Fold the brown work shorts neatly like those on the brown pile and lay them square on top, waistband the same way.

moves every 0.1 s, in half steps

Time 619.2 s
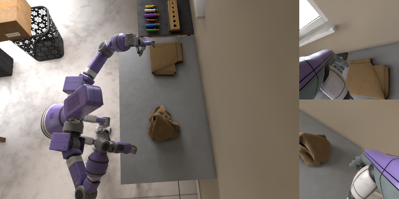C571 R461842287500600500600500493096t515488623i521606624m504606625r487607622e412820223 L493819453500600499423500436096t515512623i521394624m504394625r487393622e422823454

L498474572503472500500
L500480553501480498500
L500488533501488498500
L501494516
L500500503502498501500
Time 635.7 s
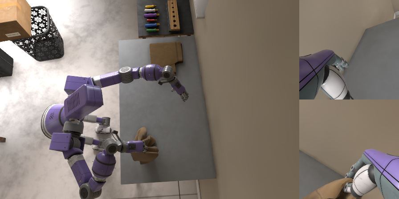C571 R490823288537593501593463501000t514535625i521550625m503550626r487547622e417820226 L549867385510599491427514567096t515512623i521394624m504394625r487393622e457837411

hold
hold
hold
hold
hold
hold
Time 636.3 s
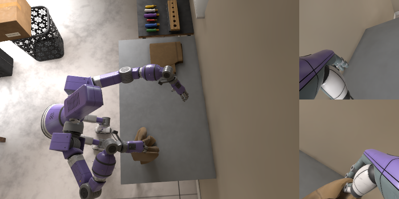C571 R490823288537593501593463501000t514535625i521550625m503550626r487547622e417820226 L549867385510599491427514567096t515512623i521394624m504394625r487393622e457837411

R494504501500500503500 L493496487500502500500t500497501i500503501m500504500r500504500
R487508500501500506500 L485494471502504501500t500496501i500505501m500505500r500505500
R480514500500502510500 L477492457502504501500t500495501m500505500r500505500
R474518500499502512500e492492497 L473492446502504504500t500495500i500506500m500505500r500505500
R470520502500500513500 L469492438502506504500t500495501i500502500m500501500r500504500e499502504
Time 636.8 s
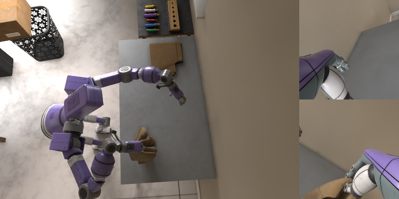C571 R485827288530595500595470501000t514535625i521550625m503550626r487547622e416820225 L544865375508599492429512569089t515505624i521402625m504401625r488401622e456840413

R466522502501500516500 L465492430502508504500t500480502i500511501m500506500r500503500
R466524502499502517500 L464494429503508502500t500495501i500503500m500502500
R467524500501502516500 L464498429502508504500t500485500i500509501m500505500
R467524500501502516500 L465498430502508504500t500509498i500495499m500499500
R466524502501502516500 L465500430502508504500m500499500
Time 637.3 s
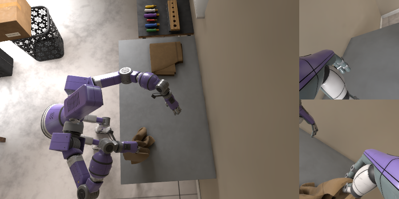C571 R475834288516599500599484499000t514535625i521550625m503550626r487547622e414820224 L535864356505600494434508574075t515496625i521407626m504404625r488402622e456841412

R468524503499500517500 L465502430503508502500i500494499
R468524503499500517500 L467506432503506502500
R466526502499502517500 L468512430504508505500e505502474
R467524500499502514500 L470520431504508505500e508500470
R470522500499500514500 L470522437505508504500
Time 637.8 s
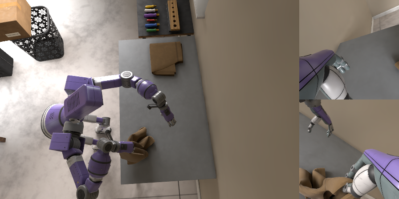C571 R466841288502600500600498498000t514535625i521549625m503550626r487547622e413820223 L526868337501600498439503579084t515503624i521403625m504403625r488402622e458842405

R473520502500500513500 L473524444503506502500
R479516501501502511500 L479520456503504502500
R484512501501502508500 L484516468502504501500
R492506501499500504500 L493508482
hold
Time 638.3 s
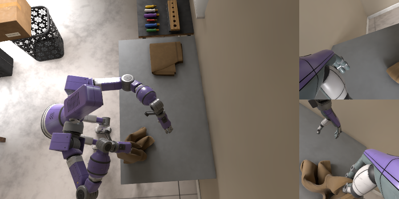C571 R461844289495600500600505498000t514535625i521549625m503550626r487547622e413821223 L522872328500600500442500581084t515503624i521403625m504403625r488402622e459844400

L500500500
hold
hold
L491502488t500495500i500505500m500504500r500504500
L484504475502498501500t500489500i500510500m500510500r500510500
L476508462t500487500i500513500m500512500r500512500
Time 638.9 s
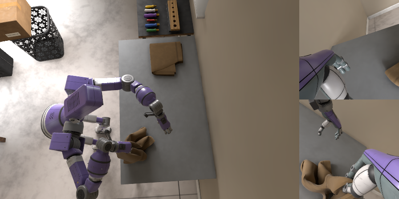C571 R461844289495600500600505498000t514535625i521549625m503550626r487547622e413821223 L520872326500600500442500581078t515500624i521407625m504406625r488405622e459844399

L471512455500496500500t500487500i500513500m500512500r500512500
L467520452500496500500t500495500i500503500m500501500r500507500
L465526453500496500500t501481498i500510499m500505499r500506500
L464530455500496500500t500498500i500503500m500504500r500503500
L465532460500496500500t500490499i500508500m500506500e499514489
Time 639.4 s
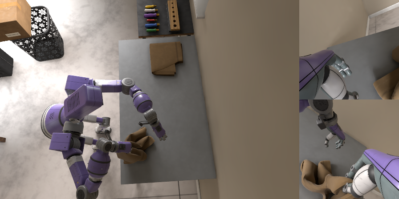C571 R461844289495600500600505498000t514535625i521549625m503550626r487547622e413821223 L511878313500600500438500579041t516478624i521424625m504420625r488421622e459848394

L469534468500496500500t499507501i500498501m500502501
L471538475500496500500
L473542479
L475546483500498500500t500502500
L477548487
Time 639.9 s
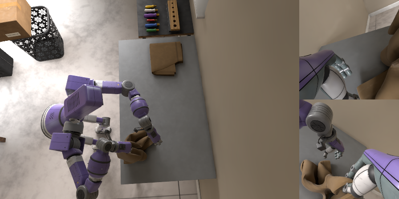C571 R461844289495600500600505498000t514535625i521549625m503550626r487547622e413821223 L504887307500600501436499577047t515484625i521422626m504422626r488421622e458854392

L479550491500498500500
L485542496
L488532499
L494516501
L497506500
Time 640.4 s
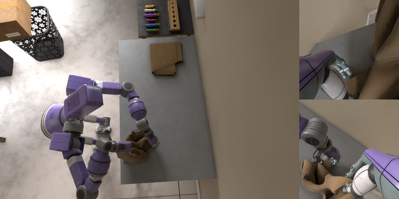C571 R461844289495600500600505498000t514535625i521549625m503550626r487547622e413821223 L500898305500600501435499576048t515484624i521422626m504422626r488421622e456859393

hold
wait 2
L500504500
L500508500
L500510500
L500510500
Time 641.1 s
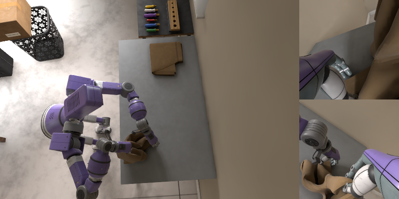C571 R461844289495600500600505498000t514535625i521549625m503550626r487547622e413821223 L500899305500600500435500576048t515484624i521422626m504422626r488421622e456860392

L500510500
L500510500
L500508500
L500508500
L500510500
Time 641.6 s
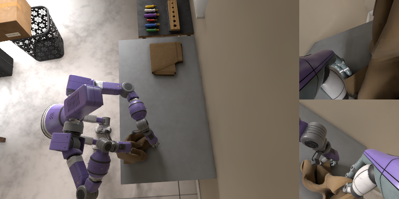C571 R461844289495600500600505498000t514535625i521549625m503550626r487547622e413821223 L500902305500600501435499576048t515485624i521422626m504422626r488421622e456861392

L500510500e500498503
L500500500
Lt501500500
hold
hold
hold
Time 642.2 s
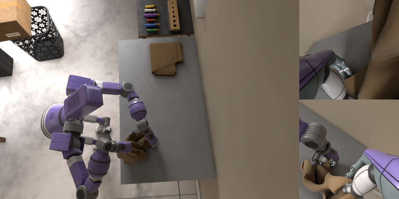C571 R461844289495600500600505498000t514535625i521549625m503550626r487547622e413821223 L500902305500600501435499576048t515485624i521422626m504422626r488421622e456861393

hold
Lt501498500i500503499m500503499r500502500
Lt500495500i500506499m500506499r500505500
Lr500505500
Lt500495500i500504500m500505500r500505500
Lt500496500i500504500m500504500r500505500
Lt500496500m500504500r500505500
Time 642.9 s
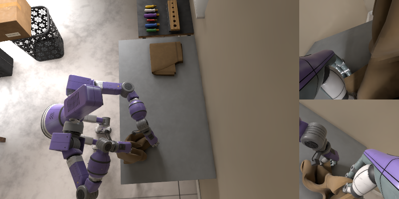C571 R461844289495600500600505498000t514535625i521549625m503550626r487547622e413821223 L500902305500600501435499576036t515480624i521429625m504429625r488428622e456861393

L502504501t500496500i500504500m500504500r500505500
Lt500495500i500503500m500504500r500505500
L500506500t500495500i500503500m500504500r500505500
Lt500494500i500504500m500504500r500505500
Lt500494500m500504501r500505500
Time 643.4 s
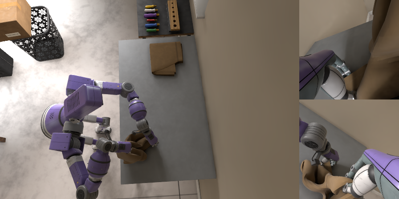C571 R461844289495600500600505498000t514535625i521549625m503550626r487547622e413821223 L500902305500600501435499576027t514477625i521434625m504435625r488436622e456861393

Lt501493499i500504500m500504500r500505500
Lt501493500i500504501m500505500r500505500
Lt501497499i500504500m500506499r500506500
Li500505500m500505500r500506500
Li500506500m500505500r500506500
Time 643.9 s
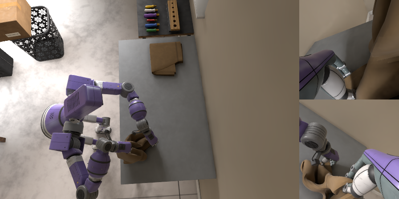C571 R461844289495600500600505498000t514535625i521549625m503550626r487547622e413821223 L500902305500600501435499576018t515474625i521439626m504442625r488443622e456861393

Li500506500m500505500r500506500
Lt500499500i500507499m500505500r500506499
Li500508499m500505500r500506499
L500506500m500505500
L500508500i500506499m500505500
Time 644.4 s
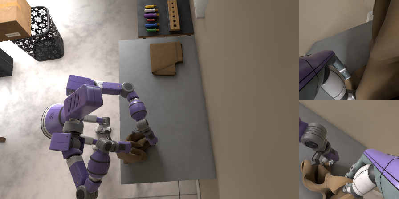C571 R461844289495600500600505498000t514535625i521549625m503550626r487547622e413821223 L500902305500600501435500576010t514475624i521449626m504450626r487452621e456861392

Lt502483497i499508497m500503498
Lt504466488i498517492m501507495
L502506501t507454477i497523487m501512492
L502506501t507456477i497522487m501513493
hold
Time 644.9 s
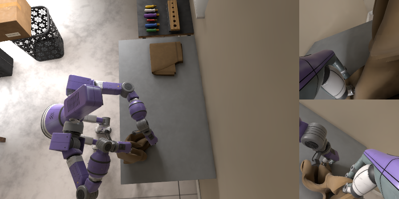C571 R461844289495600500600505498000t514535625i521549625m503550626r487547622e413821223 L500902305500600501435500576000t514465623i521454624m504453624r487453621e456861392

Lt507459477i496524486m501513493
L499508502t507458477
Lt507458476
hold
hold
hold
L502506501
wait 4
L499508502
hold
hold
hold
L500506500
hold
hold
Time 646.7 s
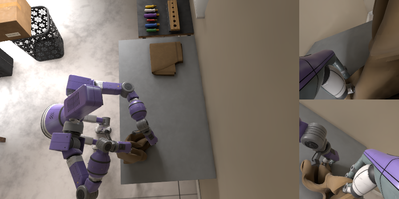C571 R461844289495600500600505498000t514535625i521549625m503550626r487547622e413821223 L500902305500600500435500576000t515464623i521454624m504454625r488453621e456861392

R505502496 L502490504500498500500
R509504495500500497500 L504472505498496499500
R513504493 L505450506497494498500
R517506491501498496500 L507434510497494498500
R521508489499498494500 L508424516497492498500
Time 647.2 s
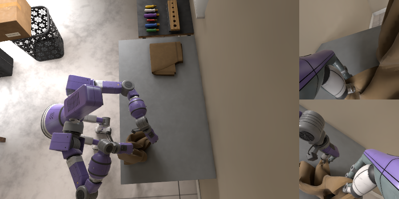C571 R465846287498600500600502499000t514535625i521549625m503550626r487547622e412822222 L501891307502600499432502573000t515464623i521454624m504454625r488453621e457857394

R523510487499500494500 L509418517495492496500
R523508487500500493500 L510420520495490494500e507462520
R525510487500498493500 L510418526493486490500
R523510487499498494500 L509422527491486488500
R523508487499500494500 L511422531491486488500
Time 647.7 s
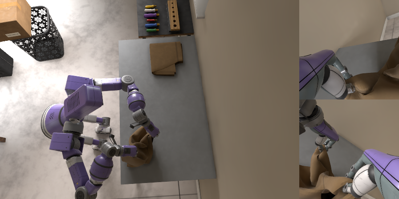C571 R471848283503600500600497500000t514535625i521549625m503550626r487547622e410825221 L504869313510599493425513565000t515463623i522454624m504454625r488453621e458849400

R524508488500500493500 L512422534493486490500
R524508488500500493500 L512422537491486488500
R524510486500498493500 L514424541491486488500e496468535
R524510486499498494500 L513426545491486488500
R523508487499500494500 L515426547491486488500
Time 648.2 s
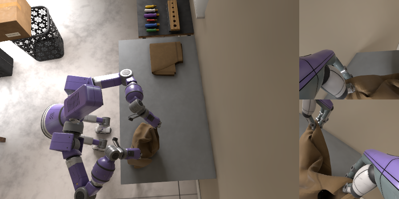C571 R478851280509600500600491501000t514535625i521549625m503550626r487547622e408828220 L508848324523597487419526553000t514463623i522453624m504454625r488453621e458841408

R523508487500500493500 L515428549493486490500
R521510489 L513434548493486490500
R519508489501498496500 L511444544493488492500
R516506492501498496500 L510456536495490494500
R512504494 L509466527495492494500
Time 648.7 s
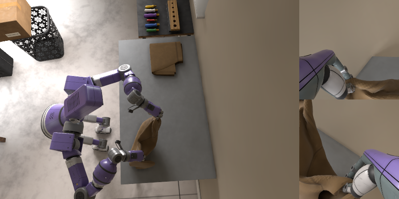C571 R483853277513599501599487501000t514535625i521549625m503550626r487547622e407830219 L512833335532593484416536542000t514463623i522453624m504454625r488453621e456836415

R505502496500500497500 L505480516
hold
hold
hold
hold
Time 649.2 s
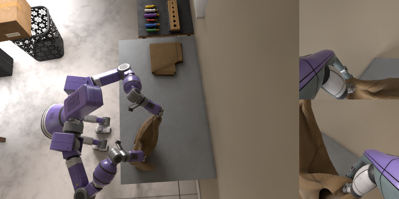C571 R484853277514599501599486501000t514535625i521549625m503550626r487547622e407830219 L512832337533593483416537540000t514463623i522453624m504454625r488453621e455835416

hold
hold
hold
hold
hold
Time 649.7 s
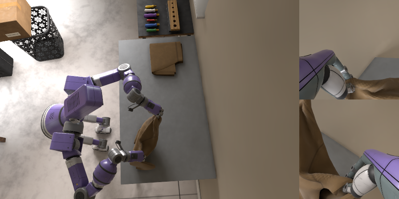C571 R484853277514599501599486501000t514535625i521549625m503550626r487547622e407830219 L512832337533593483416537540000t514463623i522453624m504454625r488453621e455835416

hold
hold
hold
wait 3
Rt506543476i496475486m502487492r500501500
Rt504527488i498489494m501497496r500508501
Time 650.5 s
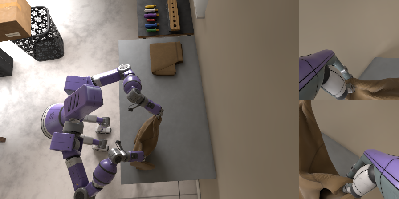C571 R484853277514599501599486501000t514535625i521549625m503550626r487547622e407830219 L512832337533593483416537541000t514463623i522453624m504454625r488453621e455835416

Rt501504497i499508499m501510499r499517502
Rt501493500i500516501m501514500r500513500
Rt501490500i502514499m501513500r501508499
Rt501489501i501510499r501505499
Rt500496500i500502499m500502500
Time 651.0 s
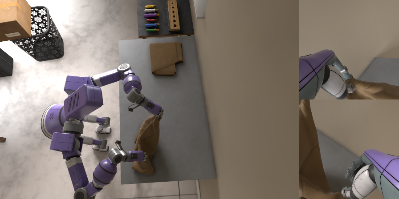C571 R484853277514599501599486501023t515528624i521566625m504566625r488564622e407830219 L512832336533593483416537541000t514463623i522453625m504454625r488453621e455835416

Rt500500501i500499501
Rt500501500
Rt500501500m500499500
hold
hold
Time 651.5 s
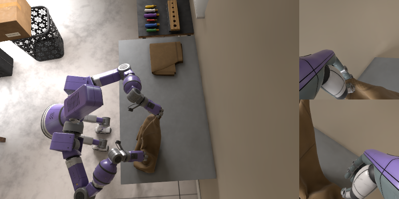C571 R484853277514599501599486501022t515528624i521565626m504565625r488566622e407830219 L512832337533593483416537540000t514463623i522453625m504454625r488453621e455835416

hold
hold
R501494496504500501500t500496500i500505500m500505500r500505500 L500484503500498497500
R500488487507498500500t500490500i500511500m500511500r500510500 L499468504498498493500
R499484482513496500500t500485500i500515500m500515500r500512500 L497450508496496489500
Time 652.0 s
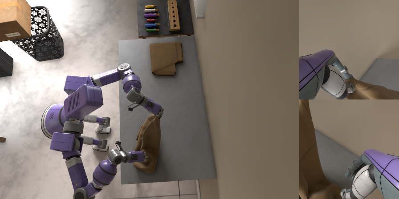C571 R484852276514599503599486502032t515524624i521570626m504571625r488571622e406830219 L512828337535592483417539540000t514463623i522453625m504454625r488453621e455834416

R497480478517496501500t500483500i500516500m500516500r500514500 L497438510494496488500e497474508
R498478476519494502500t500482500i500517500m500517500r500516500 L497430513495494486500e498468503
R500478474522494501500t500482500i500517500m500517500r500519499 L497424513494494485500e497464500
R498478473522494501500t500487500i500513500m500513500r500515499 L496418512494494485500
R498480476520494500500 L496420512495494484500
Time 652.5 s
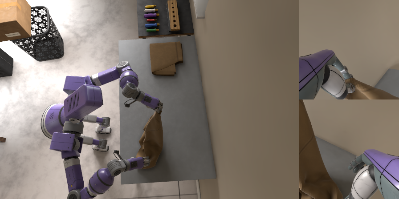C571 R483846270512597521599487504086t515496625i521598626m504597625r488597622e397830216 L512810340547586481421551533000t514463623i522453625m504454625r488453621e455826417

R500482477523494500500 L496418512493494482500
R499484479523494500500 L496422512492494484500
R499488482522496501500 L496420512494494485500
R499490484522496501500 L496422512495494484500
R499490484522496501500 L494422511493494482500e492464497
